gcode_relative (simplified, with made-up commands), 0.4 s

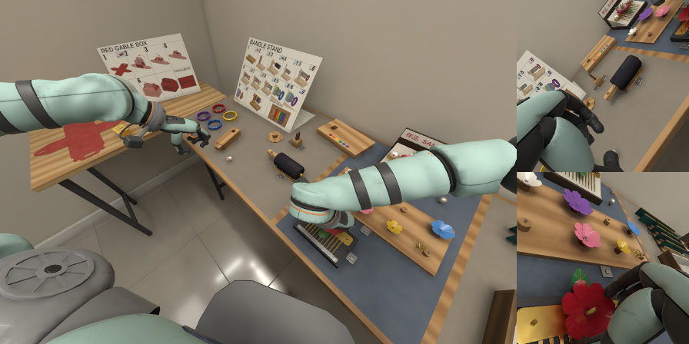R 387 -84 834, 4 2 -100, 24 -97 -1, 33, tips 13 8 105, 13 70 106, 5 37 59. L 421 318 992, 0 -1 -100, -76 65 0, 15, tips 14 -20 90, 14 -58 92, 5 -37 62. Base. Camera 162 29 1316, 57 24 -79, 32 -94 -6

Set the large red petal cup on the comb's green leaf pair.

T1 G91 G1 X-0.1 Y0.5 Z-0.8 A0.0 B0.0 C0.0 S30.1
T2 G91 G1 X0.0 Y0.0 Z0.0 A0.0 B0.0 C0.0 S15.0
